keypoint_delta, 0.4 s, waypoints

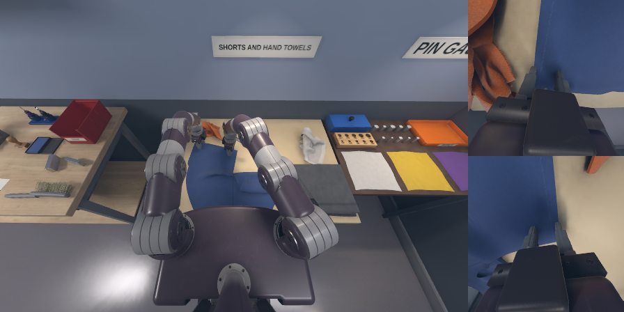R -19 808 535, 0 100 0, 26 0 96, 37. L -210 808 589, 0 100 1, -26 1 -97, 39. Base. Head 0 58. Camera 1623, 0 85 53, 100 0 0

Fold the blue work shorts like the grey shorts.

R500503500502500504499501495 L500503500503500507499500493 B500500500
